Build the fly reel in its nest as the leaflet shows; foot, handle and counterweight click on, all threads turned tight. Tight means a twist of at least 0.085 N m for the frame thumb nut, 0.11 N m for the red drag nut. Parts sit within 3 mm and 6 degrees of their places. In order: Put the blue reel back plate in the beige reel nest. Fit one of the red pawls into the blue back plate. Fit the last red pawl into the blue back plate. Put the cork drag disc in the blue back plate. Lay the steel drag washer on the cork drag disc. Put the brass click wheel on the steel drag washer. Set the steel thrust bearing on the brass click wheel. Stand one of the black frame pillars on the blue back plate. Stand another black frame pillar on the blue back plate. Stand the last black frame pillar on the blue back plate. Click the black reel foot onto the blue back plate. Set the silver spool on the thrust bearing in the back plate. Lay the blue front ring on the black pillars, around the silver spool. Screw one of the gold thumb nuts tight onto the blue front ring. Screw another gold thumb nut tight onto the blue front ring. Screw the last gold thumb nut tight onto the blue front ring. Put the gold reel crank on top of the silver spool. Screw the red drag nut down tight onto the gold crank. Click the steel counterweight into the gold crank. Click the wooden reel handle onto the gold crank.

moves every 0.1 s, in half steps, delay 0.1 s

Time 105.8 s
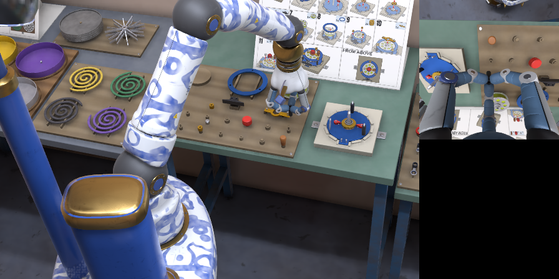C546 R520813571499600500434499575005t500489631i509505632m491505632e472701524

R598500486500502498500
R581500489
R557500493
R535500495
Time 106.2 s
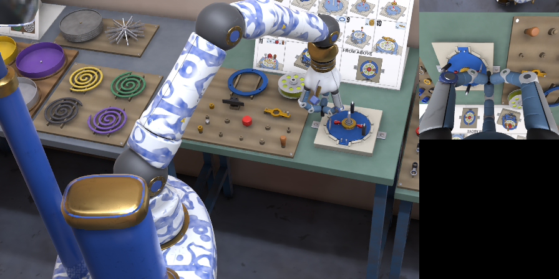C546 R539813569499600500434500575005t500489631i509505632m491505632e482709525

R516498499
R506498501
hold
hold
hold
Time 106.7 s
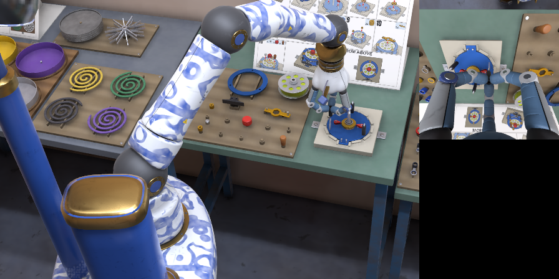C546 R542813568500600500434500575005t500489631i509505632m491505632e485711525

hold
R500500500
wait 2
R498502500
R498506500
R498508500i495496496
R498508500
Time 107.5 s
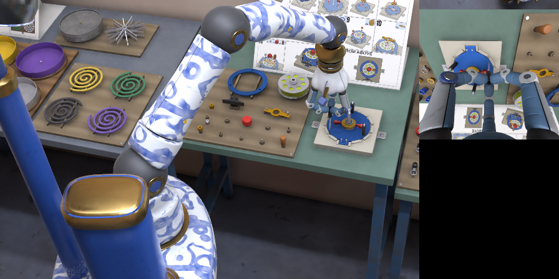C546 R542814568500600500434500575005t500489631i509505632m491505632e485711525

R500508500
R500510500
R500510500
R500512500
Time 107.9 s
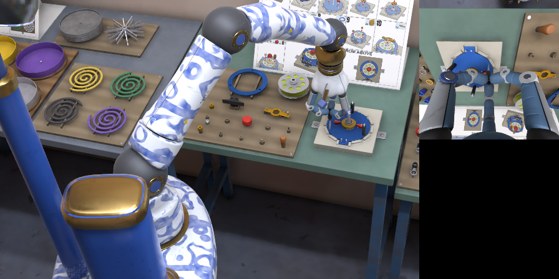C546 R542816568500600500434500575005t500489631i509505632m491505632e485712526

R500520500
R500530500
R500536500
R500534500
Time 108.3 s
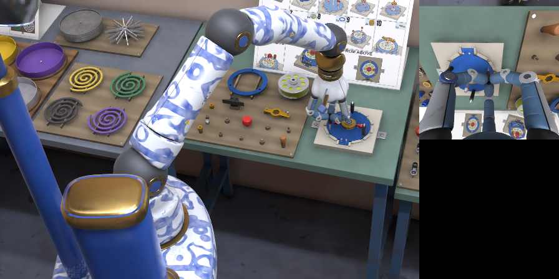C546 R542821568500600500434500575005t500489631i509505632m491505632e486713526

R498526500
R498516500
hold
hold
